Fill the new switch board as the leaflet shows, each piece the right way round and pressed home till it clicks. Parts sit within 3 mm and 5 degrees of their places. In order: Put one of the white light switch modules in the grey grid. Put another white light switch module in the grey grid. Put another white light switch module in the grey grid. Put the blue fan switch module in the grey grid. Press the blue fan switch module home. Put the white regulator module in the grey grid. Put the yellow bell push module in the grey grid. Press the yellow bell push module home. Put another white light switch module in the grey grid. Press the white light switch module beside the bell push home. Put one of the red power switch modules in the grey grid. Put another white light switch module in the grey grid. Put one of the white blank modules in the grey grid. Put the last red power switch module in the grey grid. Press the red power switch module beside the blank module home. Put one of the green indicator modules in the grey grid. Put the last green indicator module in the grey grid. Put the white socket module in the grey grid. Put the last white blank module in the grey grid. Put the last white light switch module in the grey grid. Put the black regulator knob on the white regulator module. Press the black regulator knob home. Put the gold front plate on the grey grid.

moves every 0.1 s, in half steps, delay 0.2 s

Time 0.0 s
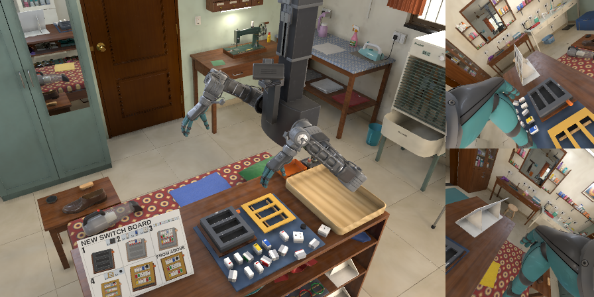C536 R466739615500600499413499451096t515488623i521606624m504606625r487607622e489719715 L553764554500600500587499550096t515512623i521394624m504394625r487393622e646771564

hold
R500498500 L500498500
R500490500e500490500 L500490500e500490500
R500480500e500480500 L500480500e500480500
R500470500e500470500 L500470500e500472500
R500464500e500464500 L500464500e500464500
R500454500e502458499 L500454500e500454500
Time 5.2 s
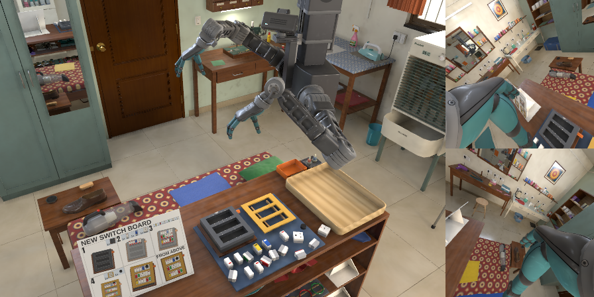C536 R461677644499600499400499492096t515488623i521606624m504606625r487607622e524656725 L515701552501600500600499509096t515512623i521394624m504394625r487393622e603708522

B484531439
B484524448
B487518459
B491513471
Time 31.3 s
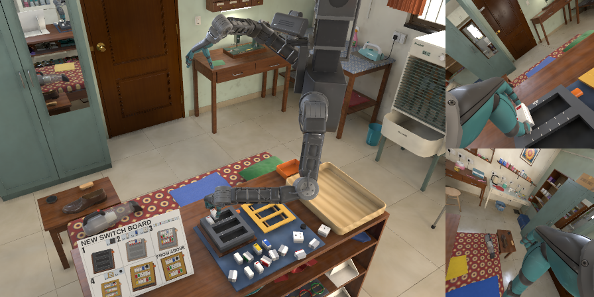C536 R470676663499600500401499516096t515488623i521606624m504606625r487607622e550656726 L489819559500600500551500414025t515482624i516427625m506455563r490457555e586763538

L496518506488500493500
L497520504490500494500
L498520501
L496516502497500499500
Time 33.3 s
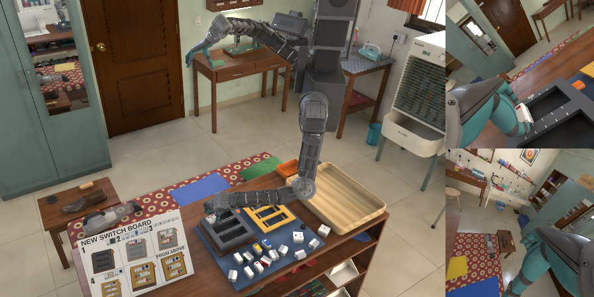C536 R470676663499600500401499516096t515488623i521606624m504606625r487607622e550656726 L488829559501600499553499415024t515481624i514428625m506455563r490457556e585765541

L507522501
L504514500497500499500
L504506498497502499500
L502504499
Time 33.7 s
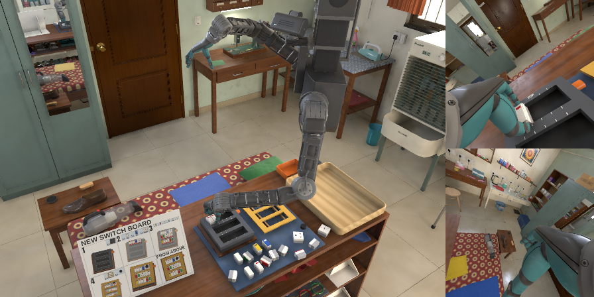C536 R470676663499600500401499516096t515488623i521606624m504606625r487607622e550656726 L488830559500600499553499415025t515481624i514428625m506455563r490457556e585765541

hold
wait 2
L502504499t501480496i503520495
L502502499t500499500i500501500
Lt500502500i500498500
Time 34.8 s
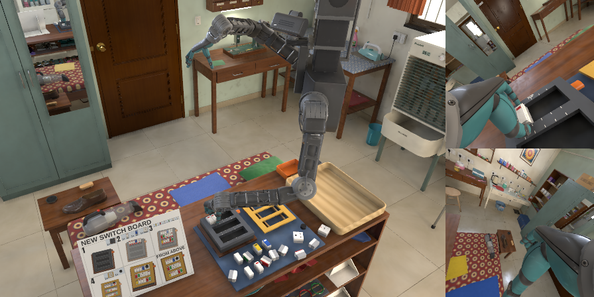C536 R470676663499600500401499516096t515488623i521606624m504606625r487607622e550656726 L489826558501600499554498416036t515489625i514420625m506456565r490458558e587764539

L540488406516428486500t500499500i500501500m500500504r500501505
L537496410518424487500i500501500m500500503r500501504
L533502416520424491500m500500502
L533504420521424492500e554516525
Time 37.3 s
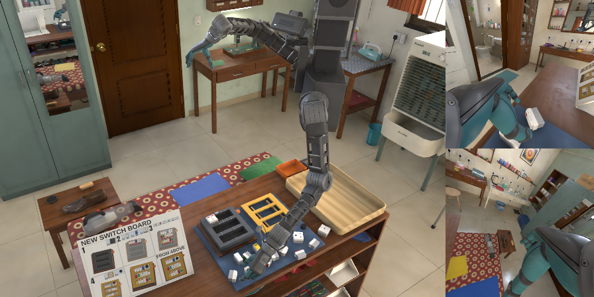C536 R470676663499600500401499516096t515488623i521606624m504606625r487607622e550656727 L519833485440579513521500598039t515491625i515416625m506457574r490459566e611779570

L472526507
L474536506
L480536505
L484528503
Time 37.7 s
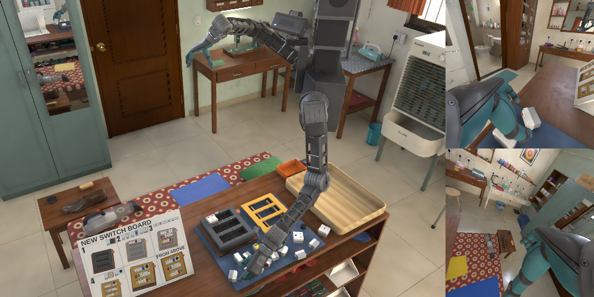C536 R470676663499600500401499516096t515488623i521606624m504606625r487607622e550656727 L515836486440579513521501598039t515491625i515416625m506457574r490459566e608779570

L490516502
hold
hold
hold
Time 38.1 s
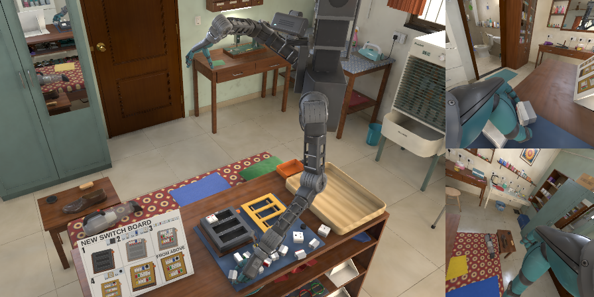C536 R470676663499600500401499516096t515488623i521606624m504606625r487607622e550656727 L512842486440579513521501598039t515491625i515416625m506457574r490459566e604779569

hold
L502502499t499489500i500512500
L503502496
L503502496t500490500i500512500
Lt500499500i500502500
Lt500495499i501507499m500500499r500500499
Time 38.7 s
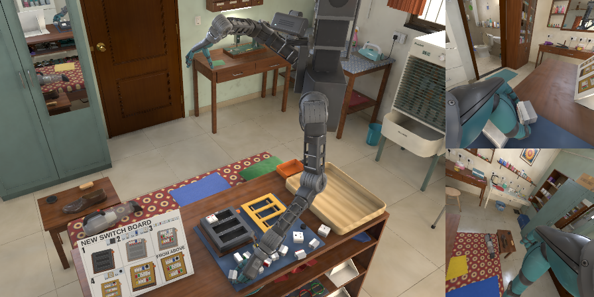C536 R470676663499600500401499516096t515488623i521606624m504606625r487607622e550656727 L512842486440579513521501598028t515483625i515425625m506457574r490459566e604779569

Lt501487497i502514497m500500497r500500497
Lt501481496i502520495
L500496500i502519495m500500497r500500497
L499474503501502497500t501479496i503521495m500500497r500500497
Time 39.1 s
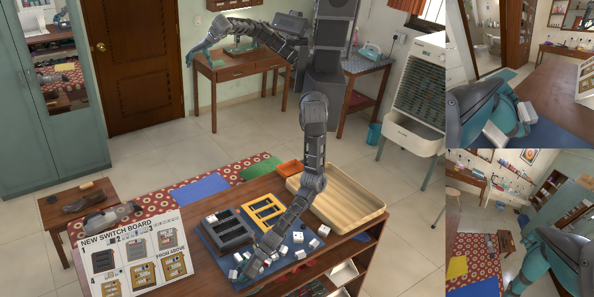C536 R470676663499600500401499516096t515488623i521606624m504606625r487607622e550656727 L512842486440579513521500598025t515482624i515427625m507457571r490459563e604779569

L498450505499510494500t500485497i502515497m500500497
L492428519494528483500t500491499i501509499m500500497r500500497
L482420537489548472500t501488498i501511498m500500497e549478444
L476426553484560466500t501486498i502514497m500500497r500499497e548468429
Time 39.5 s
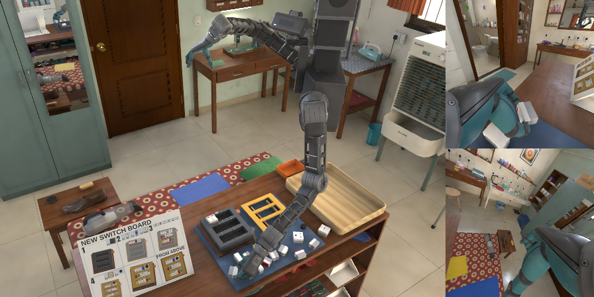C536 R470676663499600500401499516096t515488623i521606624m504606625r487607622e550656727 L512836487444581515526500596025t515482624i515427625m507456568r490459561e606779569

L476440562479564466500t501484497i502517496m500500497
L477454568476564467500t501482497i502518496r500499498
L477464568472564469500t502480496i503520495m500499498r500499499
L479470568469564472500t502479496i503521495r500499499
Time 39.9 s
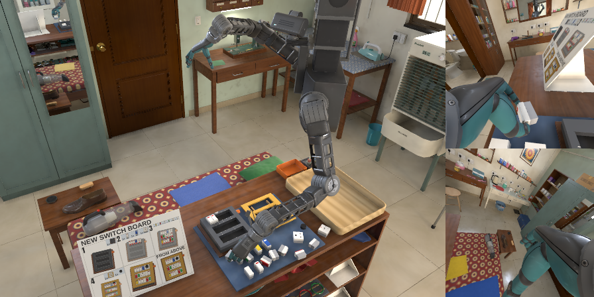C536 R470676663499600500401499516096t515488623i521606624m504606625r487607622e550656726 L509822499473594521564501577025t515482624i515427625m507456564r490458557e614774557

L479474568467564478500m500499499r500499499
L480478569465562481500
L482482568463562487500t502481496i502518495
L482486570461562492500t502483497i502516496
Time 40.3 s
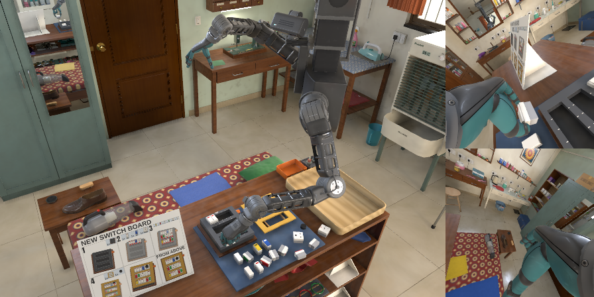C536 R470677663499600500401499516096t515488623i521606624m504606625r487607622e550656726 L505816515500600500594500535026t515482624i515428625m507455563r490457556e616766544

L485490571460564495500t502485497i502514497
L487494570460562499500t501490499i501509499
L487496570461562505500
L488500572460562510500t501488498i501512497
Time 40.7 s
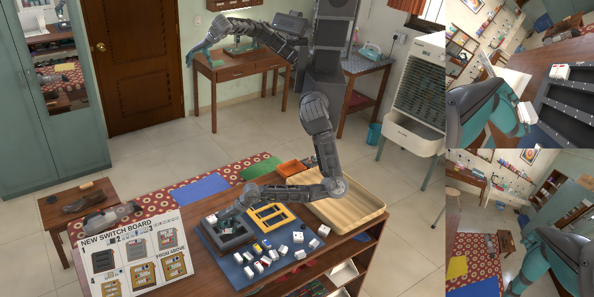C536 R470676663499600500401499516096t515488623i521606624m504606625r487607622e550656726 L502813529497595470599500490026t515482624i516427626m507455563r490457556e617760537

L488504572460562514500t501489498i501511497
L489508574465562519500t501487498i501513497
L489514576468562522500t501485497i502515497
L488520577470560525500t501483497i502517497
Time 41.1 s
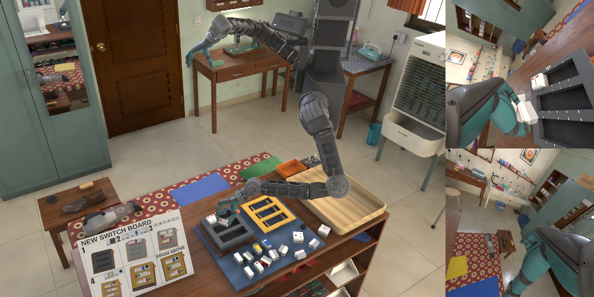C536 R470676663499600500401499516096t515488623i521606624m504606625r487607622e550656726 L499813542474584452587500451026t515482624i515427625m507455563r490457556e618756533

L487526575474556525500t501481496i502519496
L490528562482544522500t501479496i502521495
L492524544488530517500
L496516524495516509500t501482497i503518496
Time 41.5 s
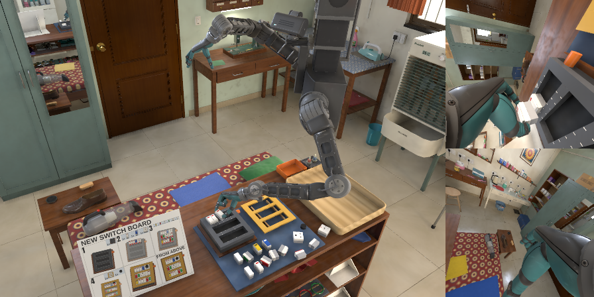C536 R470676663499600500401499516096t515488623i521606624m504606625r487607622e550656726 L495817558440566455560499420026t515482624i515428625m507455563r490457556e618754531

Lt500488498i502511498
L499500498t500490498i501509498
hold
hold
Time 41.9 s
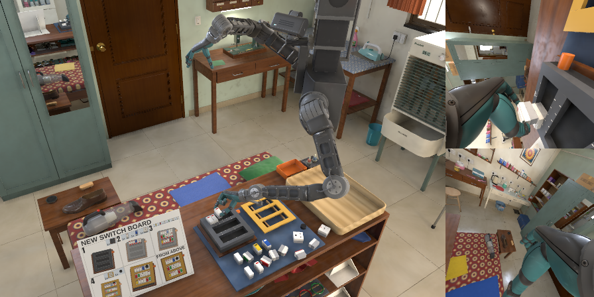C536 R470676663499600500401499516096t515488623i521606624m504606625r487607622e550656726 L494820562432561459551500414026t515482624i515427626m507455563r490457556e616755532

L500500500
hold
hold
L499502507497504495500
L498504510494506492500
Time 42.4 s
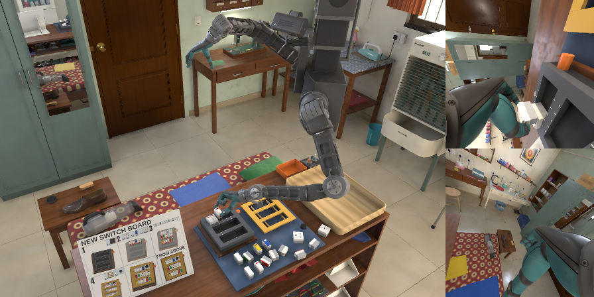C536 R470676663499600500401499516096t515488623i521606624m504606625r487607622e550656726 L494820562432561459551500414026t515482624i515427625m507455563r490457556e617755532

L497508508491504491500
L498518505489502492500
L497522504490502494500
L496520502
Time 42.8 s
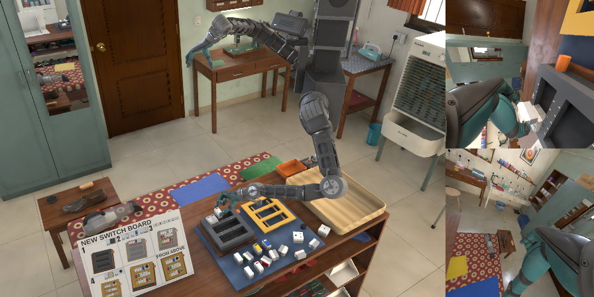C536 R470676663499600500401499516096t515488623i521606624m504606625r487607622e550656727 L494821564434563458549493413026t515482624i515427625m507455563r490457556e613754529

L497514504
L498512505
L498508501505500502500
L500508496512498506500
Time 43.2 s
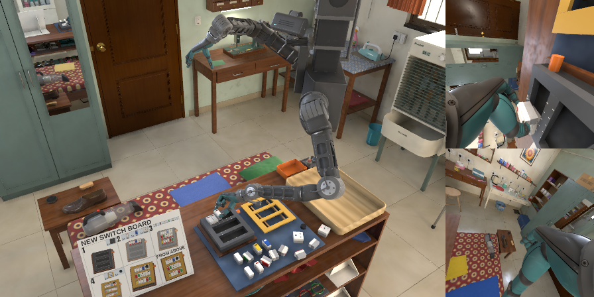C536 R470676663499600500401499516096t515488623i521606624m504606625r487607622e550656726 L494825564435563457548489413026t515482624i515427625m507455563r490457556e611756530

L504512494512498507500t501487498i502511498
L506514495512498507500t501485498i502513497
L505510496t502483498i502516497
Lt503482497i502518496
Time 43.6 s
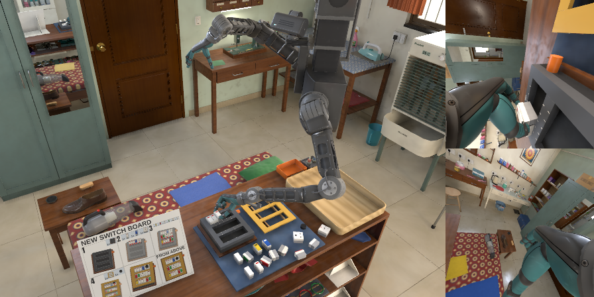C536 R470676663499600500401499516096t515488623i521606624m504606625r487607622e550656726 L494827564433563460549497413026t514483624i515428625m507455563r490457556e612757532

Lt504480496i503520495
Lt505479496i504521495
L502506499t505475494i504525493
L504512498t506464488i505536486
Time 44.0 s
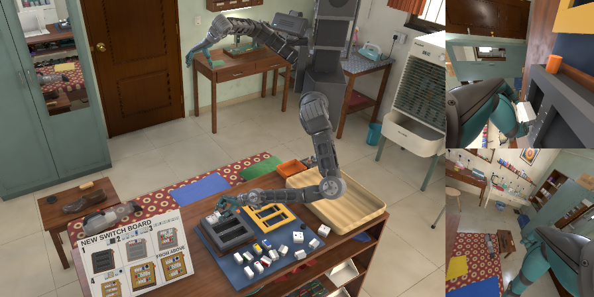C536 R470676663499600500401499516096t515488623i521606624m504606625r487607622e550656727 L494827564432563462549500413025t513482624i515427625m507455563r490457556e614757533

L504518498502500499500t506463488i505537485
L504524498t506463487i505538484
L506526499502500499500
L504524500
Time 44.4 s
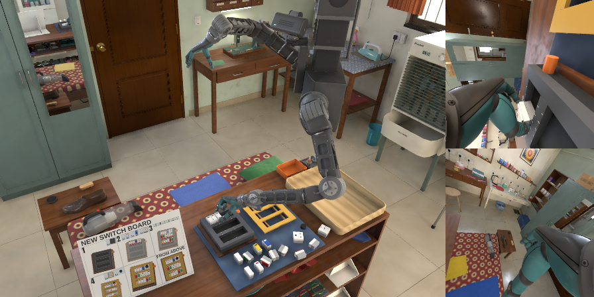C536 R470676663499600500401499516096t515488623i521606624m504606625r487607622e550656727 L494830564433563462549500413024t515481624i517428625m507455563r490457556e613758533

L505524497
L505524497t506462487i507537485
hold
L503512496497500495500
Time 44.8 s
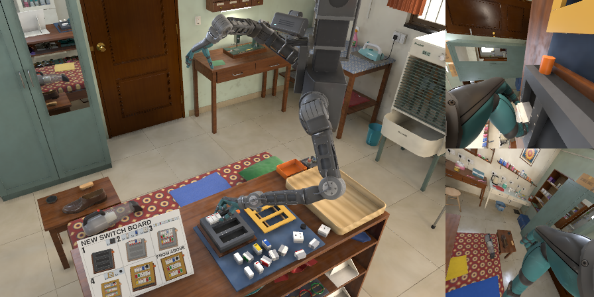C536 R470676663499600500401499516096t515488623i521606624m504606625r487607622e550656726 L494831564431563463549502413025t512482624i514429625m507455563r490457556e614759535

L499504498496500495500
L499502498
L499502498
hold
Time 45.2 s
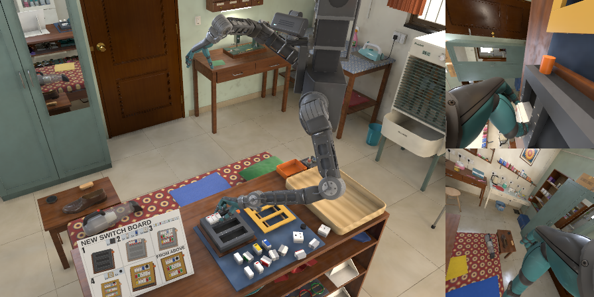C536 R470677663499600500401499516096t515488623i521606624m504606625r487607622e550656727 L494830564432563462549501413025t512482624i514429625m507455563r490457556e613759534

hold
L499502498t504470492i505529491
Lt501490498i502510498
L499500498t500501500i500499500
L501496497t500503500i500497500
L503476496499498498500t500505500i500496500
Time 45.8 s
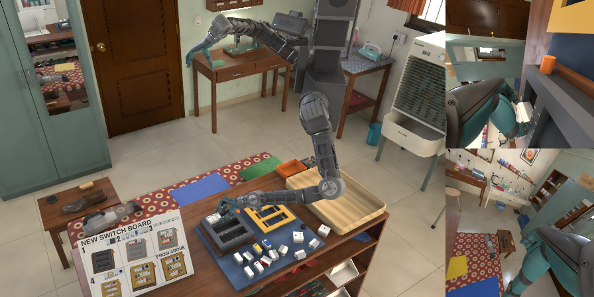C536 R470676663499600500401499516096t515488623i521606624m504606625r487607622e550656726 L494830564432563462549500413026t513483624i515428625m507455563r490457556e613758534

L508458494501490497500t501508500i500491500m500501505r500502504
L524464486506466493500t501505500i500492500m500501506r500501505
L543484478511442486500t502501500i501496500m500500506r500501505
L552496475515430484500m500500506r500501506
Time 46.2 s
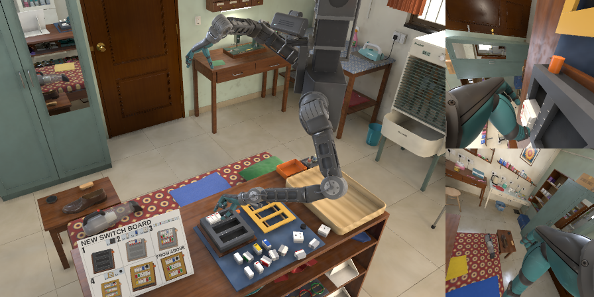C536 R470676663499600500401499516096t515488623i521606624m504606625r487607622e550656727 L495825562436564459554500416036t513489624i514420625m507456566r490458558e615757533

L548496471516426486500m500500505r500501505
L543498473517424490500e528550629
L540500477518424491500m500500502r500500502e505530582
L536500474520424495500t500499500e488518536
